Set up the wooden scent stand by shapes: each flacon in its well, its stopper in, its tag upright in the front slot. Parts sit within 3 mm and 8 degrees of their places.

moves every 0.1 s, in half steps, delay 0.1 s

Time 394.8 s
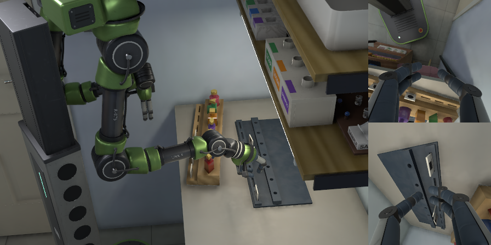C536 R544801588530591528405530505012t500477646i512506646m488506645e431743548 L447790672500600500480500598031t500525646i512477647m488476647e365742643

B489481500
hold
hold
hold
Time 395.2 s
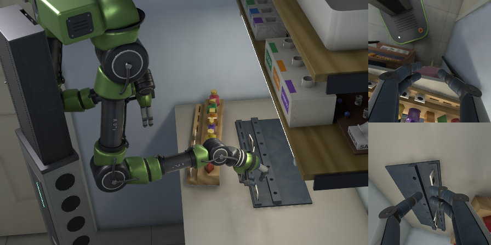C536 R545801581530591528405530505012t500477646i512506646m488506645e432743537 L447791664500600500480500598031t500525646i512477647m488476647e366742632

hold
hold
hold
hold
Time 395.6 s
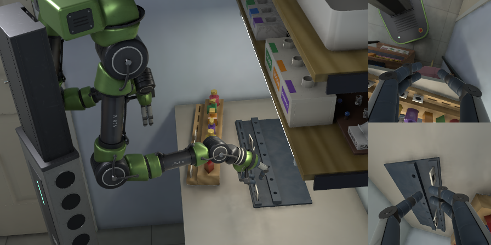C536 R545801582530592527405530504012t500477646i512506646m488506645e432743538 L447791666500600500480500598031t500525646i512477647m488476647e366742633

hold
hold
hold
hold
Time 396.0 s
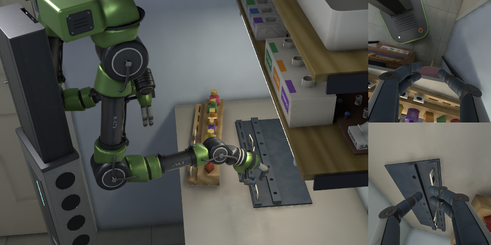C536 R545801582530592527405530504012t500477646i512506646m488506645e432743537 L447791665500600500480500598031t500525646i512477647m488476647e366742633

hold
R498514499
R497528501
R497536503
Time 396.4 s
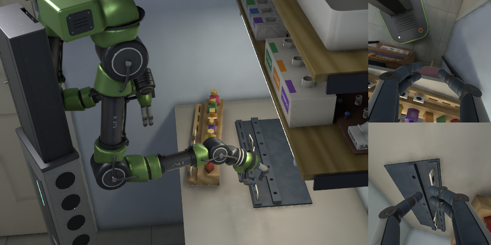C536 R545802582530592527405529505012t500477646i512506646m488506645e432743537 L447791665500600500480500598031t500525646i512477647m488476647e366742633

R497532503
R496522501
hold
hold
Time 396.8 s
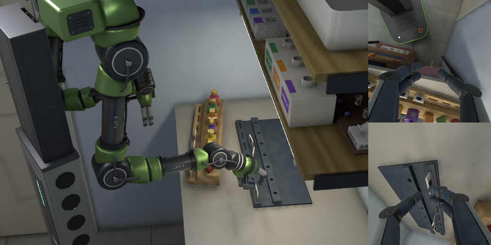C536 R544807582530592527405530504012t500477646i512506646m488506645e433743538 L447791665500600500480500598031t500525646i512477647m488476647e366742633

hold
hold
R500518500
R500536500502498501500
R498546499
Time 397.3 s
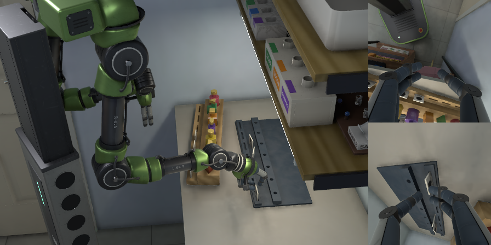C536 R544809582530592527405530504012t500477646i512506646m488506645e433743538 L447791665500600500480500598031t500525646i512477647m488476647e366742633

R498542499
R498526499
R500512500
hold
